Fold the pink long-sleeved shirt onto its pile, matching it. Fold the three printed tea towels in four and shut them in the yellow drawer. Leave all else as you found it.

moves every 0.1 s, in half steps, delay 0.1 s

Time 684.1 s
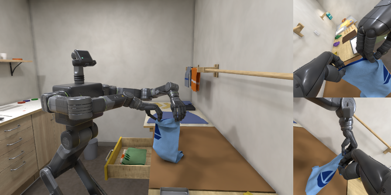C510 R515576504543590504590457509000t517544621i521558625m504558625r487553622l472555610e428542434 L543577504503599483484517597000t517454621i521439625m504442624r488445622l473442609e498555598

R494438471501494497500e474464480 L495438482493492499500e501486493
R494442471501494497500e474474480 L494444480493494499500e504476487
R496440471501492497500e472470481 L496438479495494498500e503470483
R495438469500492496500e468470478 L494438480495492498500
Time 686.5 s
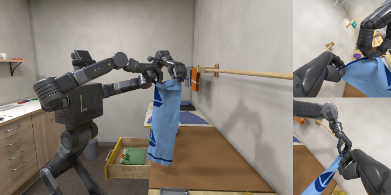C510 R513518472552583521577444531000t517544621i521558625m504558625r487553622l472555610e405522421 L540518481518591464460540582000t517454620i521439625m504442625r488445622l473442609e496526579

hold
hold
R499498503
hold
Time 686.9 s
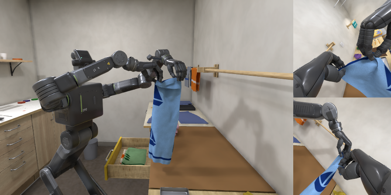C510 R513517471552583521577444531000t517544621i521558625m504558625r487553622l472555610e405522421 L540517480518591464460541582000t517454620i521439625m504442625r488445622l473442609e496525578

hold
L499498503
R498498505 L500498504
hold
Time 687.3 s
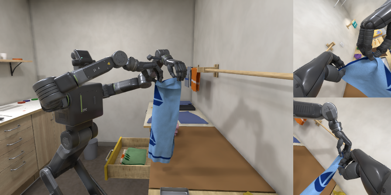C510 R513517471552583521577444531000t517544621i521558625m504558625r487553622l472555610e405522421 L540517480518591464460541582000t517454620i521439625m504442625r488445622l473442609e496525578

hold
hold
L496498502
hold
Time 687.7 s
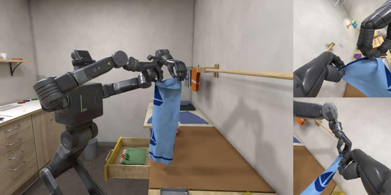C510 R513517472552583521577444531000t517544621i521558625m504558625r487553622l472555610e405522421 L540517481518591464460541582000t517454620i521439625m504442625r488445622l473442609e496525578

hold
hold
hold
hold
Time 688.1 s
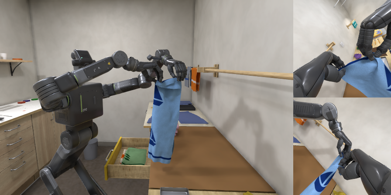C510 R513517471552583521577444531000t517544621i521558625m504558625r487553622l472555610e405522421 L540517481518591464460541582000t517454620i521439625m504442625r488445622l473442609e496525578

hold
hold
hold
B499501499
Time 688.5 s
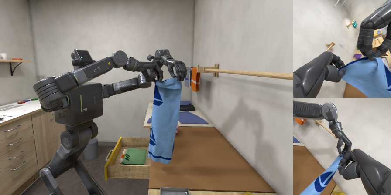C510 R513517471552583521577444531000t517544621i521558625m504558625r487553622l472555610e405522421 L540517481518591464460541582000t517454620i521439625m504442625r488445622l473442609e496525578

B495505496
B488511491
B479518486
B472524480
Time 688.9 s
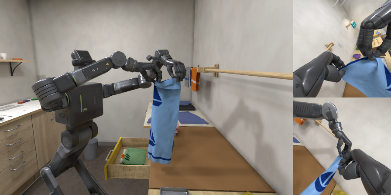C510 R510518473552583520578444529000t517544621i521558625m504558625r487553622l472555610e400522426 L537518481517592464462540583000t517454620i521439625m504442625r488445622l473442609e494525582

B466530476
B460535471
B455540468
B452543465
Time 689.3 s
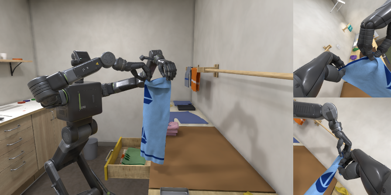C510 R495517485554583516580444523000t517544621i521558625m504558625r487553622l472555610e383522446 L523517491514591462468541586000t517454620i521439625m504442625r488445622l473442609e490525593

B450546463
B448548462
B446549461
B446548461
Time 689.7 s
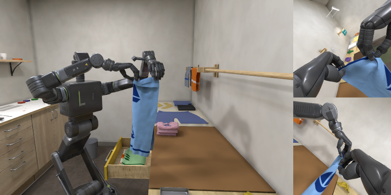C510 R481517498555583511581444515000t517544621i521558625m504558625r487553622l472555610e368522466 L509517502510591461477540588000t517454620i521439625m504442625r488445622l473442609e486525604

B448547462
B452544465
B454541467
B459536470
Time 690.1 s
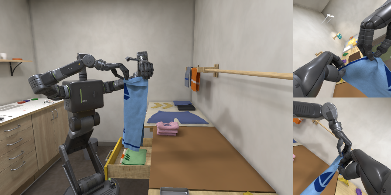C510 R466517516556583504583444506000t517544621i521558625m504558625r487553622l472555610e351522496 L495517517506591460486541590000t517454620i521439625m504442625r488445622l473442609e482525621

B465531474
B471526479
B478520484
B485513489
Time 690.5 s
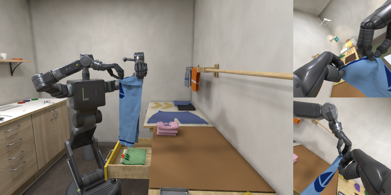C510 R458517528556583501583444501000t517544621i521558625m504558625r487553622l472555610e340522518 L486517527503591459493541591000t517454620i521439625m504442625r488445622l473442609e481525632

hold
hold
hold
hold
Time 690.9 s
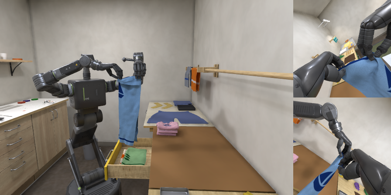C510 R456517530556583500583444499000t517544621i521558625m504558625r487553622l472555610e338522524 L485517528503591459494541591000t517454620i521439625m504442624r488445622l473442609e481525635

hold
hold
hold
hold
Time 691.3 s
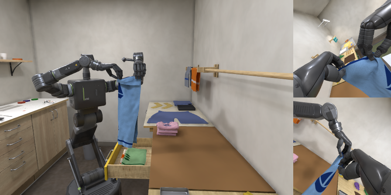C510 R456517530556583500583444499000t517544621i521558625m504558625r487553622l472555610e338522524 L485517528503591459494541591000t517454620i521439625m504442625r488445622l473442609e481525635

hold
hold
hold
L499496504
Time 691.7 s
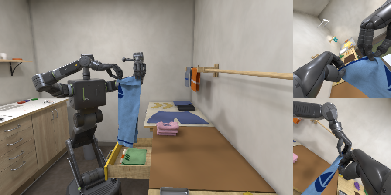C510 R456517529556583500583444499000t517544621i521558625m504558625r487553622l472555610e338522524 L485517528503591460494541591000t517454620i521439625m504442624r488445622l473442609e481525635

hold
R497496503
hold
hold
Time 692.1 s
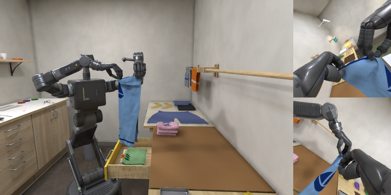C510 R456517530556583500583444499000t517544621i521558625m504558625r487553622l472555610e338522524 L485517528503591459494541591000t517454620i521439625m504442624r488445622l473442609e481525635

hold
hold
hold
hold
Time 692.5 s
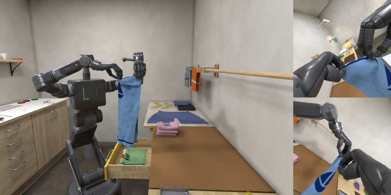C510 R456517530556583500583444499000t517544621i521558625m504558625r487553622l472555610e338522524 L485517528503591459494541591000t517454620i521439625m504442624r488445622l473442609e481525635

hold
hold
hold
hold
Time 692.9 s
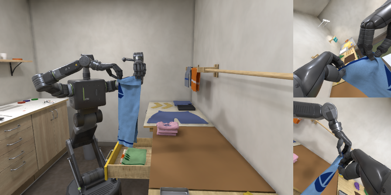C510 R456517530556583500583444499000t517544621i521558625m504558625r487553622l472555610e338522524 L485517528503591459494541591000t517454620i521439625m504442624r488445622l473442609e481525635

hold
hold
hold
hold
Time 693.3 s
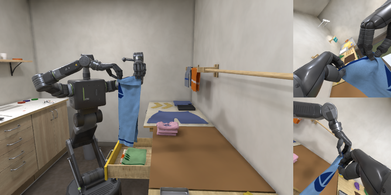C510 R456517530556583500583444499000t517544621i521558625m504558625r487553622l472555610e338522524 L485517528503591459494541591000t517454620i521439625m504442625r488445622l473442609e481525635

hold
hold
hold
hold
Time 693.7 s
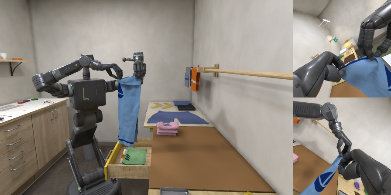C510 R456517530556583500583444499000t517544621i521558625m504558625r487553622l472555610e338522524 L485517528503591459494541591000t517454620i521439625m504442624r488445622l473442609e481525635

R499506502 L499506502
R500514497 L498514499
R500526494 L500528494
R501534490 L501534490
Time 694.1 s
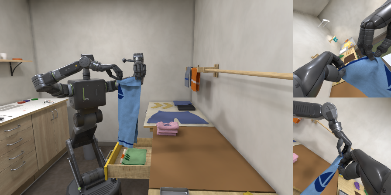C510 R456519529556583500583444499000t517544621i521558625m504558625r487553622l472555610e337522524 L485519528503591460494541591000t517454620i521439625m504442624r488445622l473442609e481526635

R501540490 L500540487
R500542487 L502542489
R499542489 L499542489
R499542489 L501542490
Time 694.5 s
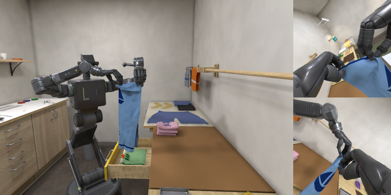C510 R457527527556583500583444499000t517544621i521558625m504558625r487553622l472555610e337527522 L485527525503591459494541591000t517454620i521439625m504442624r488445622l473442609e482530634

R501542490 L501540490
R501542490e495518496 L501542490
R501544490 L501542490
R501540490 L499542489
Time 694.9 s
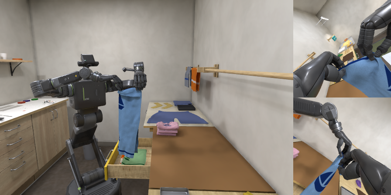C510 R457536524556583500583444499000t517544621i521558625m504558625r487553622l472555610e335531521 L486535522503591460494541591000t517454620i521439625m504442624r488445622l473442609e483535634

R499540489 L501540490
R501538490 L499538489
R499532492 L499532492e500512497
R501522496 L500522494
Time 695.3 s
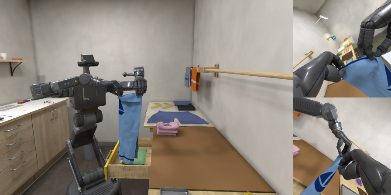C510 R457544522556583500583444499000t517544621i521558625m504558625r487553622l472555610e334535520 L486543520503591460494541591000t517454620i521439625m504442624r488445622l473442609e483540633

R500510497 L500510500
hold
hold
hold
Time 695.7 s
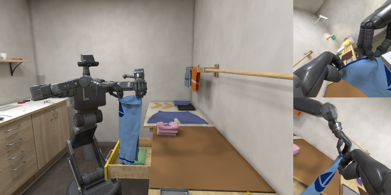C510 R457546521556583500583444499000t517544621i521558625m504558625r487553622l472555610e334537520 L486546519503591459494541591000t517454620i521439625m504442624r488445622l473442609e483541633

hold
hold
hold
hold
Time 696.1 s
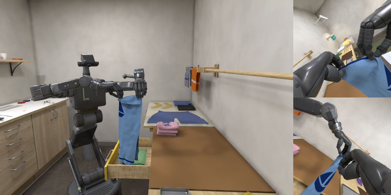C510 R457546521556583500583444499000t517544621i521558625m504558625r487553622l472555610e334537520 L486546519503591459494541591000t517454620i521439625m504442624r488445622l473442609e483541633

hold
hold
hold
hold
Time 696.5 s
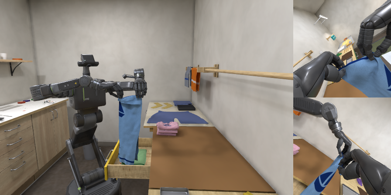C510 R457546521556583500583444499000t517544621i521558625m504558625r487553622l472555610e334537520 L486546519503591459494541591000t517454620i521439625m504442624r488445622l473442609e483541633

hold
hold
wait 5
R499506504 L500506503
R500514506 L500514506
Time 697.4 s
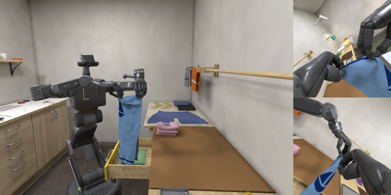C510 R457546521556583500583444499000t517544621i521558625m504558625r487553622l472555610e334537520 L486546519503591459494541591000t517454620i521439625m504442624r488445622l473442609e483541633

R501522508 L503522508
R502524513499500502500 L504524511503500500500
R503528515 L503528515
R503530518500500503500e500500500 L502530520503502500500
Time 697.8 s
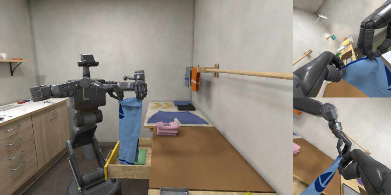C510 R458550522556583500583444499000t517544621i521558625m504558625r487553622l472555610e334538520 L487549520503592460494540591000t517454620i521439625m504442624r488445622l473442609e484543635

R502532525500500503500e500500500 L502532525
R501530533500500503500 L502532531
R502528544500500503500 L502530541503500500500
R502526549500500503500 L502528549504500501500e518512544
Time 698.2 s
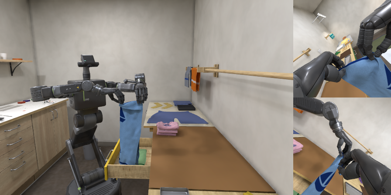C510 R458556526554584500584446499000t517544621i521558625m504558625r487553622l472555610e334539520 L487556524502592461495539592000t517454620i521439625m504442624r488445622l473442609e486547639

R503526555500500503500 L501526554e518510550
R503526555499500504500 L503526555504500501500
R503528555 L503526555
R501522554500500503500 L503522552504500501500
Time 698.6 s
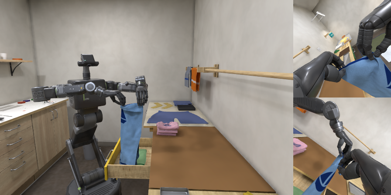C510 R459562535552585500585448499000t517544621i521558625m504558625r487553622l472555610e336540520 L488561534502593463494537593000t517454620i521439625m504442624r488445622l473442609e490550648

R503520555500500503500 L501520554
R502520557500500503500 L501520554504500501500
R503520555499500504500 L503522555
R502522557 L501522554503502500500
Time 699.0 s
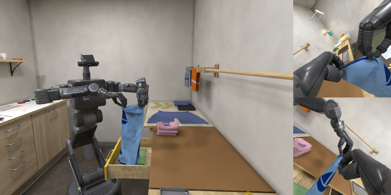C510 R460566545551586500586449499000t517544621i521558625m504558625r487553622l472555610e340543520 L488566544502594465494535593000t517454620i521439625m504442624r488445622l473442609e492552658

R503522555500500503500 L501522554503502500500
R501524554500500503500 L501522554506500500500
R501522554500500503500 L501522554
R500524552500500503500 L500524552
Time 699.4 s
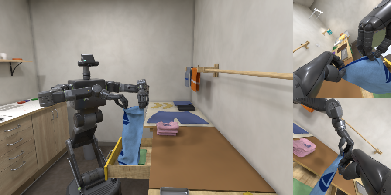C510 R460571555549587499587451499000t517544621i521558625m504558625r487553622l472555610e345547521 L489571554502594467494533594000t517454620i521439625m504442624r488445622l473442609e494554668

R500524552500500503500 L501524551503500500500
R501526551500500503500 L501524551
R501526551500500503500 L501526551504502501500
R501530551500500503500 L501530551
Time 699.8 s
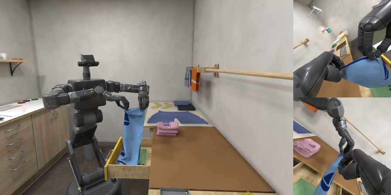C510 R461576565547588500588453499000t517544621i521558625m504558625r487553622l472555610e350551523 L490576564502595469494531595000t517454620i521439625m504442624r488445622l473442609e494556677

R500530550500500503500 L501530548504500501500
R501532548500500503500 L499532547
R501534545500500503500 L499532544503500500500
R501536545500500503500e530522515 L499536544503500500500
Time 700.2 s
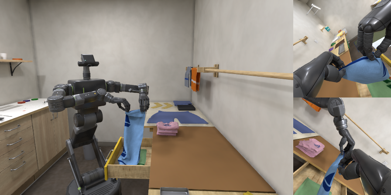C510 R461582575545589500589455499000t517544621i521558625m504558625r487553622l472555610e356557525 L490582573502596471494529595000t517454620i521439625m504442624r488445622l473442609e493557687

R500538543500500503500 L500538543504500501500
R500540540499500504500 L500540540506500500500
R500544537 L501542535506500500500
R500544534499500504500 L498544533
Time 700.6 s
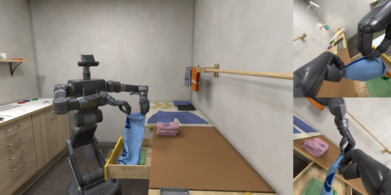C510 R462590583543590500590457499000t517544621i521558625m504558625r487553622l472555610e361561528 L491590581501596473494527596000t517454620i521439625m504442624r488445622l473442609e491558695

R498548530 L498548530504500501500e492498528
R499546526500500503500 L499548526
R499548520500500503500 L499548520504500501500
R498546517500500503500e510524513 L498546517504500498500
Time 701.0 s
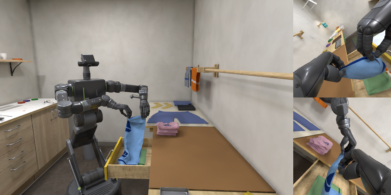C510 R462599589541591499591459499000t517544621i521558625m504558625r487553622l472555610e365568532 L491599587501597475494525597000t517454620i521439625m504442624r488445622l473442609e489558700

R497542513500500503500 L500542513504500498500
R498538511500500503500 L499538510503500500500
R498532509500500503500 L499534507503500500500
R498530506 L498528506
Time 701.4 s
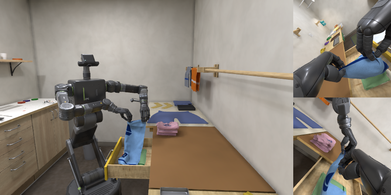C510 R462607592539592499592461499000t517544621i521558625m504558625r487553622l472555610e366572534 L491608590501597478494522597000t517454620i521439625m504442624r488445622l473442609e488560702

R497524503500500503500 L496524505
R497520503 L496518502
L496512502502500501500
R497504500
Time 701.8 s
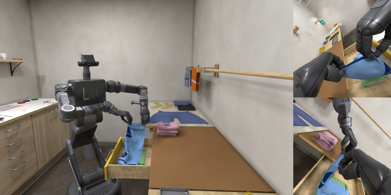C510 R463613593537593499593463499000t517544621i521558625m504558625r487553622l472555610e366576535 L491613591501598479494521597000t517454620i521439625m504442624r488445622l473442609e488561702

hold
L498496499
hold
hold
hold
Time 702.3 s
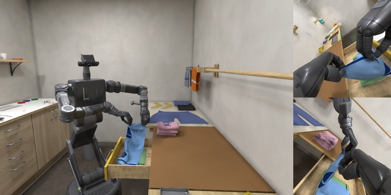C510 R463614593537593500593463499000t517544621i521558625m504558625r487553622l472555610e366576536 L491614591501598479494521598000t517454620i521439625m504442624r488445622l473442609e488561702

R497496497 L497496497
hold
hold
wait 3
R496490499500498500500 L497488500
